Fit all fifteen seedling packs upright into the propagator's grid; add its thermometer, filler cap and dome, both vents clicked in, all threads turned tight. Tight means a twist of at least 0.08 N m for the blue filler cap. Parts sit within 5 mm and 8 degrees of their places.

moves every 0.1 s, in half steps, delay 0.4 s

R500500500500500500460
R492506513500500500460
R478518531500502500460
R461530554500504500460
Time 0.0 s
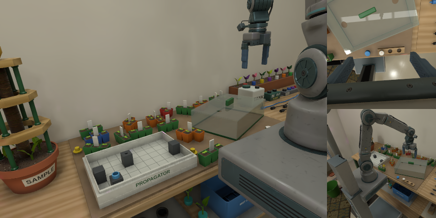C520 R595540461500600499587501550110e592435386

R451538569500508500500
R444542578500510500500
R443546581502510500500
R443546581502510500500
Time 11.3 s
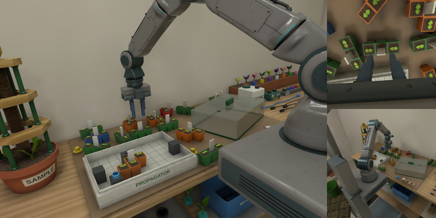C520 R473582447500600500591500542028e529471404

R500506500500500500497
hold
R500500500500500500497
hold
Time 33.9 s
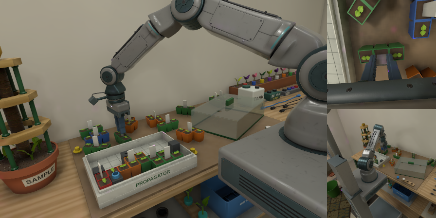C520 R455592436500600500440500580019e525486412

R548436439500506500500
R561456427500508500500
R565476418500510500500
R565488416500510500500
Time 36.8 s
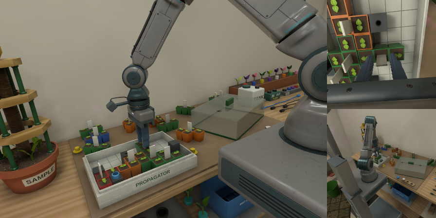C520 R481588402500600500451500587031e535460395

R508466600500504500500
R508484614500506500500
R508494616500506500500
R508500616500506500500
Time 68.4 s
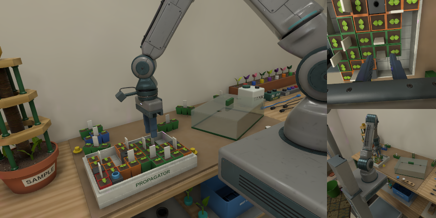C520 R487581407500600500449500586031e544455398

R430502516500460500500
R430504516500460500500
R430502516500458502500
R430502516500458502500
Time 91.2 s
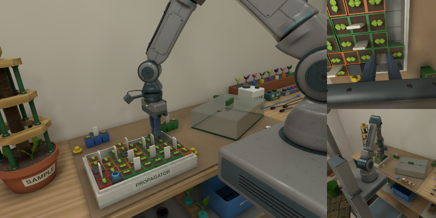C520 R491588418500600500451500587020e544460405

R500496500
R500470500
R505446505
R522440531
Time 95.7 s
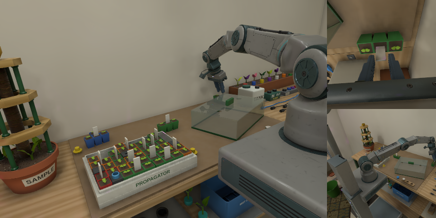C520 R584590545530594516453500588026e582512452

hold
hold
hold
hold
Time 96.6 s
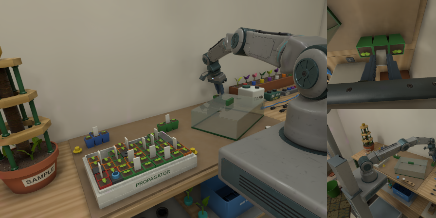C520 R584592545530594516453500588019e582514452

R461410437
R447436421
R439460410e491400447
R434484404e487416447
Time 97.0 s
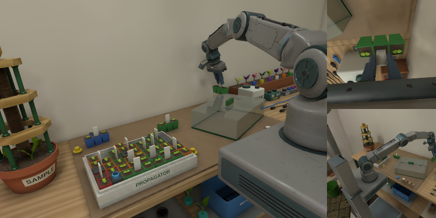C520 R582573542530594516452500588019e582501449

R436496402
R434506400
R432508400498500502500
R432508400
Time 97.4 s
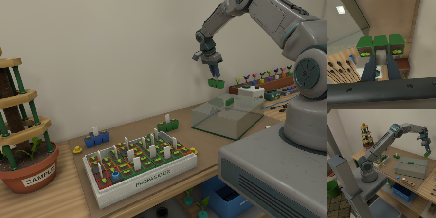C520 R571561526530594517452500588019e580478439

R434508402
R432508402
R432508402
R432508402
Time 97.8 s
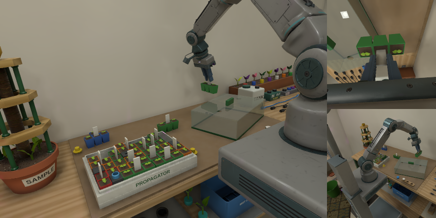C520 R557562506530594517452500588019e575465429

R432508400
R432506400500498500500
R432506402
R434508402
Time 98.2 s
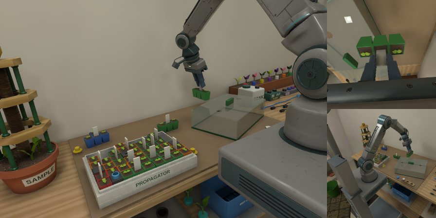C520 R543564486530594517452500588019e569457419

R434508402
R432508402
R432508400
R432510400
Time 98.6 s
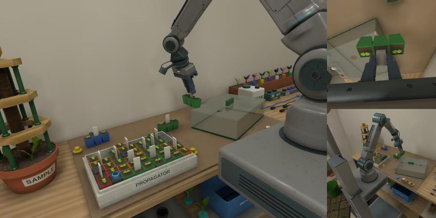C520 R529565466530594517451500587019e562453411

R432512402
R432518404
R437524410
R452532430
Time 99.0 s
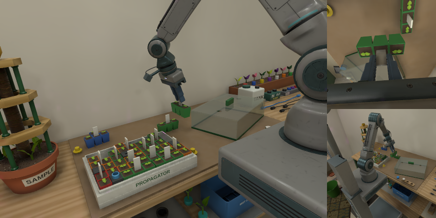C520 R516567445530594517451500587019e555452404

R469536454
R485526478
hold
R500498500500498502500
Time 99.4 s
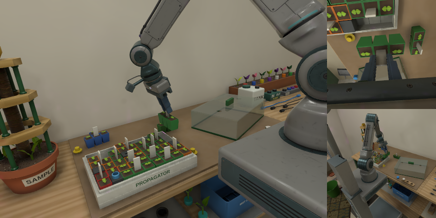C520 R504570428530594517451500587019e546454398

hold
hold
R500514500
R500528502
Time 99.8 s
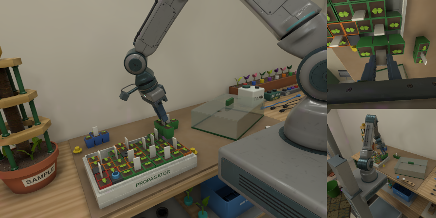C520 R499575422530594517451500587019e541457397

R500546502
R500554502500498500500
R500550500
R500536500
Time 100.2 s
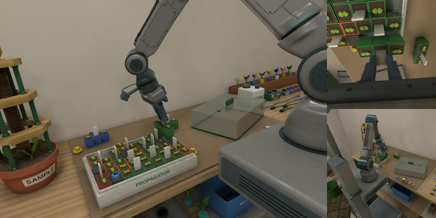C520 R500577422530594517450500587019e541456397

R500518500
hold
hold
R502504498500500500511
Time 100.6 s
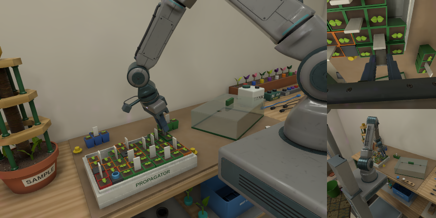C520 R499587422530594517450500586019e536462400

hold
R500502500
hold
R500482500
R500454500
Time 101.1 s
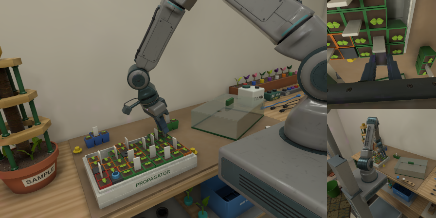C520 R499588422530594517450500586030e535463400

R502438516501514506500
R506446544506536513500
R507466566509554519500
R505484566509562523500
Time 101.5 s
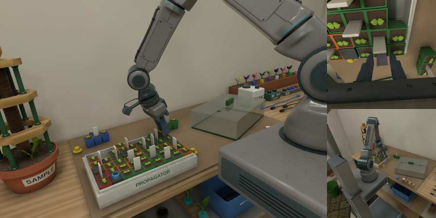C520 R499587422530594518450500586031e535463400

R504496560507566523500
R503500554505566523500
R503502552503566522500
R503502552503568520500
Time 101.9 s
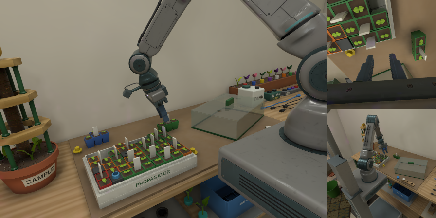C520 R500577430526595515469493595031e542457400

R503504552502568518500
R503506552500568518500
R503506554499566518500
R506508560496564517500
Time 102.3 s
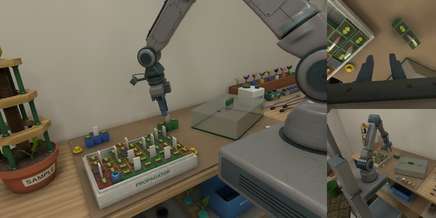C520 R501576441516598509517488598031e546457404

R506514558496556513500
R505522550497542508500
R502520532499524506500
R502510514499510504500
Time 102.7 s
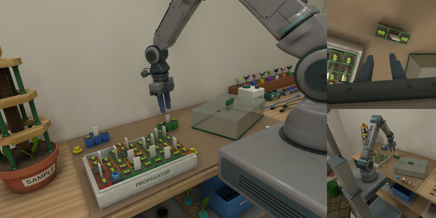C520 R501577450508600504557492582031e548459408

hold
R500500500500500500500
R498500500
hold
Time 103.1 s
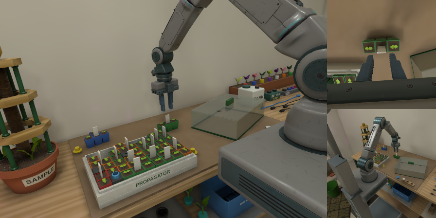C520 R502581462501600500583499556031e548464415

R500512498500500500497
R499536496
R499550496
R499550496500500500497
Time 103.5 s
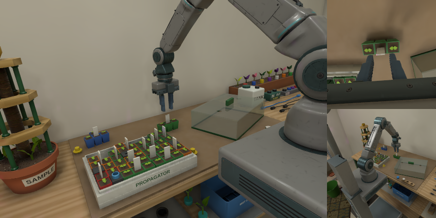C520 R502581462500600500584500554031e549464415

R500536498
R500520500502500500497
R500508502
R500504500500500500497
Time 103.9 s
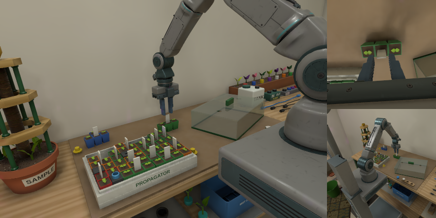C520 R502587462500600499584500554028e547467417

hold
R500502500500500500497
hold
hold
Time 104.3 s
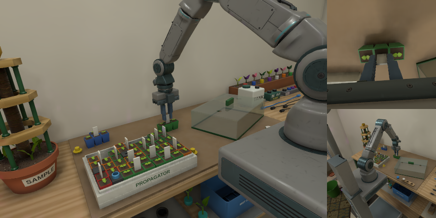C520 R502592462500600500584500554022e545470418

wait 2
R494476489
R484450474e509470477
R464436446500502500500
R451444422500504500500
R439454408500504500500
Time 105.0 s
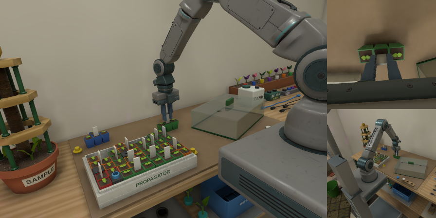C520 R502592462500600500584500554019e545470418

R436458404500504500500
R438462404498504500500
R438466402498504500500
R436474402500504500500
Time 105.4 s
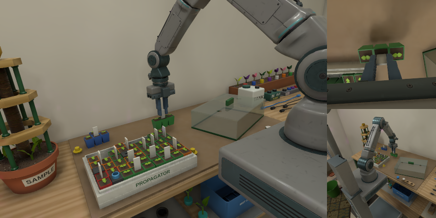C520 R498583454500600500584500554019e545463410

R438486406
R454508430500502500500
R472526457
R490524483
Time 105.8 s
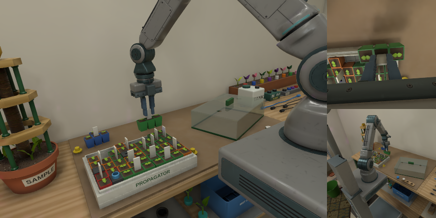C520 R483574432500600500586500551019e540458398

hold
hold
hold
hold
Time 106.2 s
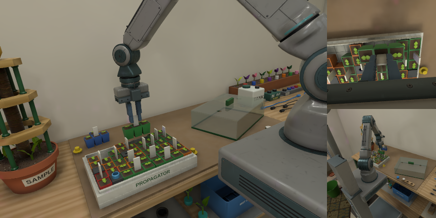C520 R473575418501600500587499549019e535458391

R500500500
R500506500
R500518498
R502534498500498500500
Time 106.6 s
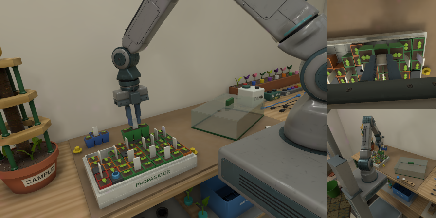C520 R473576417500600500587500549019e534459391

R502548498
R502552500
R500542500
R500526500
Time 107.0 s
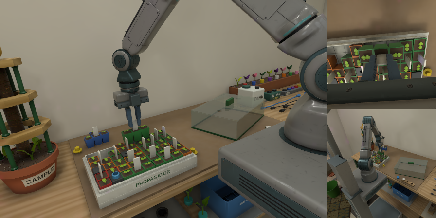C520 R473579417500600500587500549019e533460391

hold
hold
R500502500500500500512
hold
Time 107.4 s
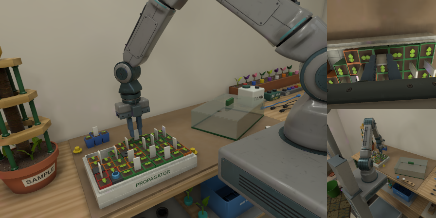C520 R473588416500600500587500550019e529464393

hold
R500498500
R500494500
R500470500
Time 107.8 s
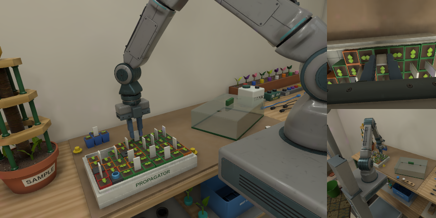C520 R473588416500600500587500550031e529465393

R492446503
R462440519502498502500
R427456538506496503500
R402478552509494505500
